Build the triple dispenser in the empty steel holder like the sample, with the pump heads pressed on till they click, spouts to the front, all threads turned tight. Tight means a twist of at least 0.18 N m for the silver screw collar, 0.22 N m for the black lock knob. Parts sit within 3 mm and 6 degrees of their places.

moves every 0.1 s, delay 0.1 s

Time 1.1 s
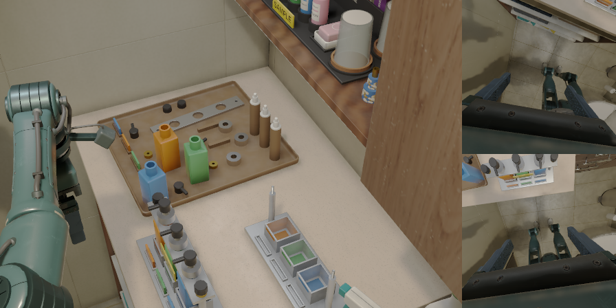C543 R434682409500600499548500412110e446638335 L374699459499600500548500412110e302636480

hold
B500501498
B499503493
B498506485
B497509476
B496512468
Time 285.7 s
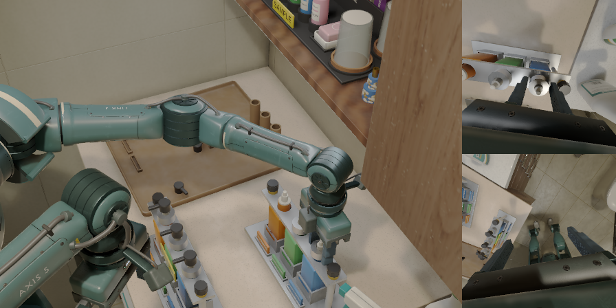C543 R463682364499600500461500408110e413638309 L541735430500600500545500411043e478684469

L500500500499482500500
hold
hold
hold
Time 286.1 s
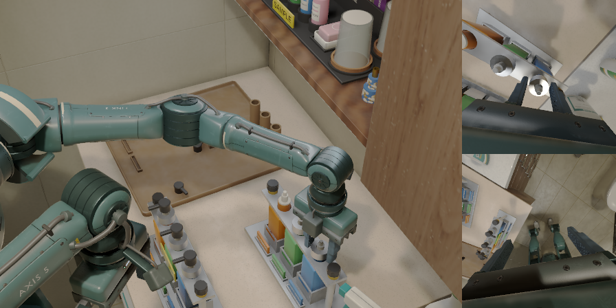C543 R463682364499600500461500408110e413638309 L541735430500600499570500429043e478684470

L500500500501500500484
hold
L500500500500500500500
L500500500
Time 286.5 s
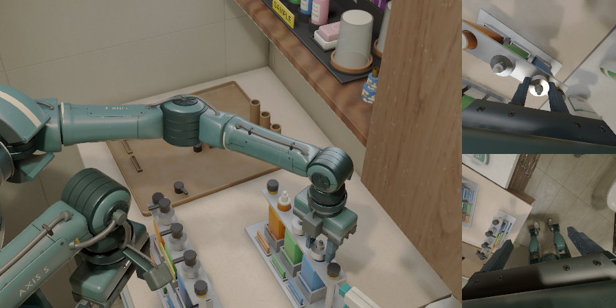C543 R463682365499600500461500408110e413638309 L541735430500600500570500429036e478684469

L500500500500509500500
L500500500500523500500
L500500500500538500500
L500500500500548500500
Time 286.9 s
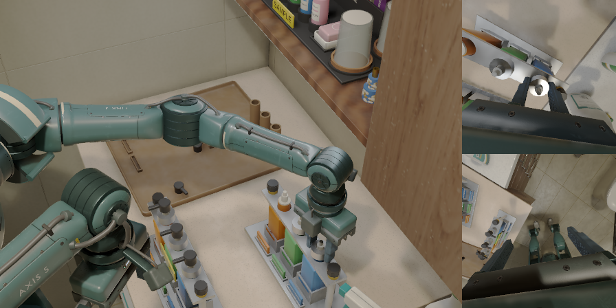C543 R463682365499600500461500408110e413638309 L541735430500600500559500419036e478684470

L500500500500553500500e501496500
L500500500500554500500
L500500500500555500500
L500500500501555500500
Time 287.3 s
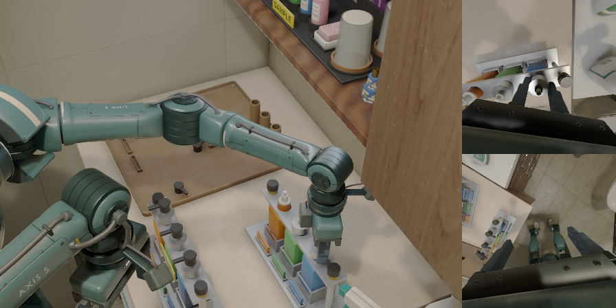C543 R463682364499600500461500408110e413638309 L541735430500600499491499400036e478683470

L500500500501555500500
L500500500500555500500e500495501
L500500501500555500500
L500500501500555499500
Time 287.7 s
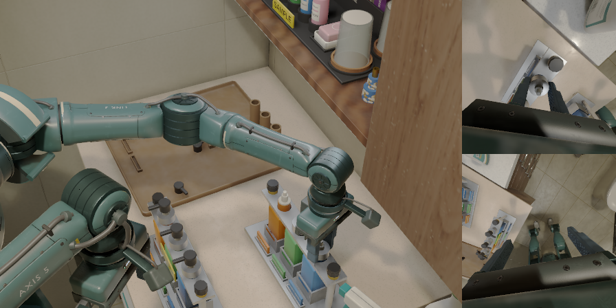C543 R463682364499600500461500408110e413638309 L541735430499600499424499435036e478683470

L501500501500555499500
L501500501501555499500
L501500500501555499500
L501500500500555499500
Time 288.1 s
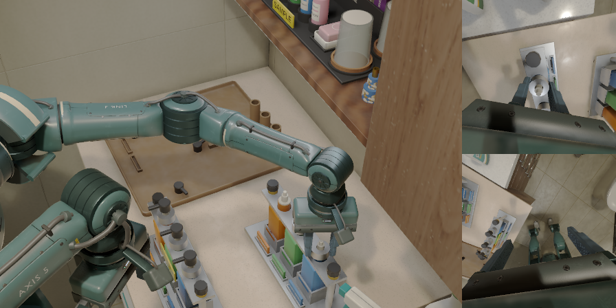C543 R463682364499600500461500408110e413638309 L541735430499600499400499499036e478682470

L501500501500555499500e500497502
L501500501500555499500
L501500500500555499500
L501500500500554499500
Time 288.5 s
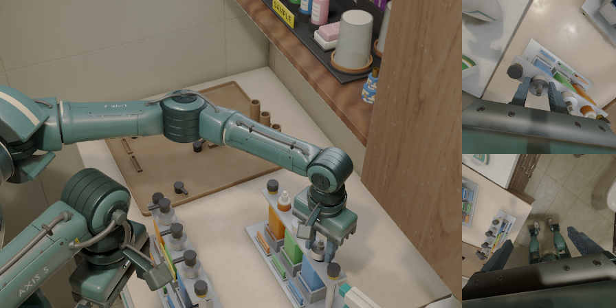C543 R463682364499600500461500408110e413638309 L541735430499600500436500577036e478682470

L501500500500555499500
L501500500500555500500e500495500
L501500500500546500500
L501500500500533499500
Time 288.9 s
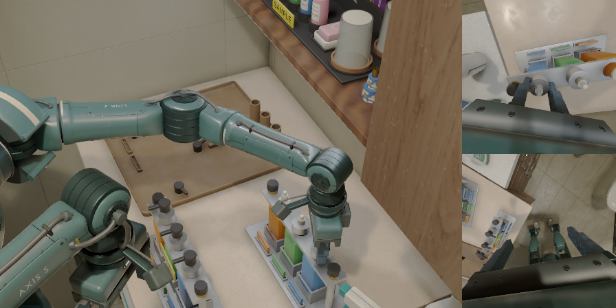C543 R463682365499600500461500408110e413638309 L541735430499600500508500600036e478681470

L501500500500518499500
L501500500500508500500
hold
hold
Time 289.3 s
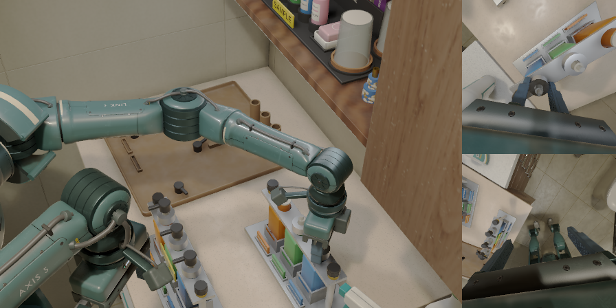C543 R463682365499600500461500408110e413638309 L541735430499600500539501592036e478681470

L501500500500499500510
L501500500500499500507
hold
hold
hold
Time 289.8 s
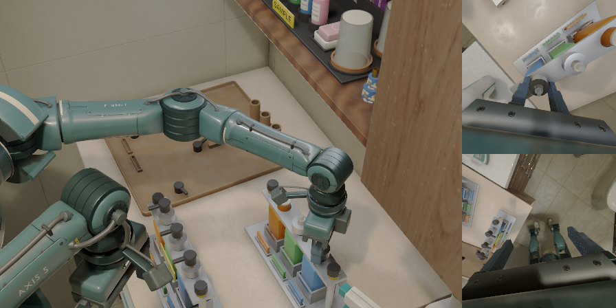C543 R463682364499600500461500408110e413638309 L541735430499600500539501592041e478681470

hold
L499500499500497500500
L500500499500485500500
L500500500500469500500
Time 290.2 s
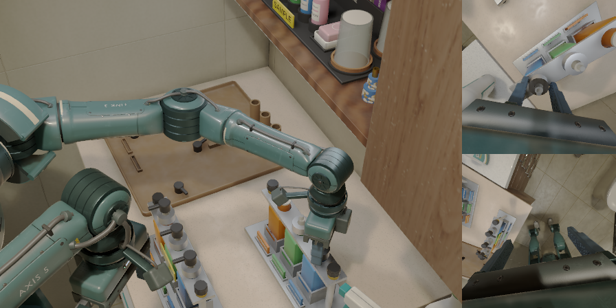C543 R463682365499600500461500408110e413638309 L541735430499600500536501593043e478681470

L500500500500456500500
L500500500500449500500
L500500500500446500500
L500500500500445500500e499500501
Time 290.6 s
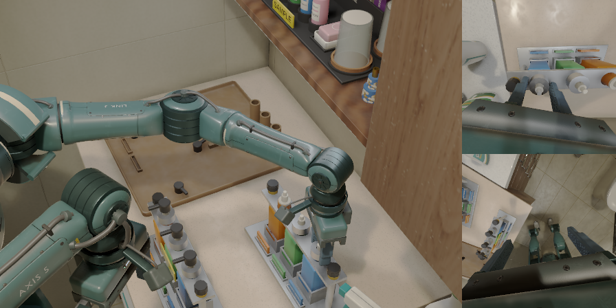C543 R463682365499600500461500408110e413638309 L541735430500600500473500596043e478682470

L500500500500446500500
L500500501500446500500
L499501500500445500500
L500500500500445500500e499500501
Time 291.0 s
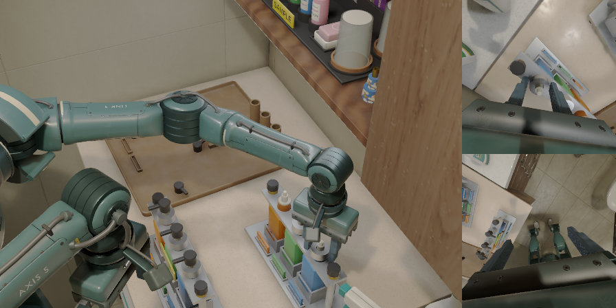C543 R463682365499600500461500408110e413638309 L541735430500600500413500550043e478682470

L500500500500445500500
L500499501500444500500
L499500500500445500500
L500500500499446500500e501500500
